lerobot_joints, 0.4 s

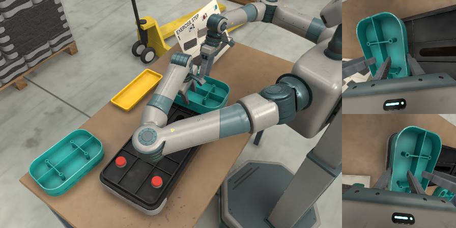R joints 85 9 -82 101 -88 80 -109, 500 142 155, -11 30 -95, -33 89 32, 58. L joints 67 69 -60 134 92 -83 84, 452 272 154, 11 -31 -95, -33 89 -32, 58. Torso joints 674. Base. Camera -200 902 1064, 51 -41 -75, -63 -78 -1
{"right_j1.pos": 85.0, "right_j2.pos": 8.7, "right_j3.pos": -81.7, "right_j4.pos": 100.6, "right_j5.pos": -87.9, "right_j6.pos": 80.4, "right_j7.pos": -109.0, "right_grip.pos": 45, "left_j1.pos": 66.7, "left_j2.pos": 68.9, "left_j3.pos": -59.6, "left_j4.pos": 134.5, "left_j5.pos": 92.2, "left_j6.pos": -83.0, "left_j7.pos": 83.7, "left_grip.pos": 45, "t1.pos": 673.8, "forward.pos": 0.0, "left.pos": 0.0, "turn_left.pos": 0.0}

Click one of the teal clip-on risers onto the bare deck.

{"right_j1.pos": 87.4, "right_j2.pos": 10.7, "right_j3.pos": -78.6, "right_j4.pos": 100.1, "right_j5.pos": -84.1, "right_j6.pos": 82.0, "right_j7.pos": -110.0, "right_grip.pos": 44, "left_j1.pos": 69.5, "left_j2.pos": 70.8, "left_j3.pos": -56.7, "left_j4.pos": 132.5, "left_j5.pos": 97.9, "left_j6.pos": -84.8, "left_j7.pos": 79.9, "left_grip.pos": 44, "t1.pos": 674.4, "forward.pos": 0.1, "left.pos": 0.1, "turn_left.pos": 0.0}
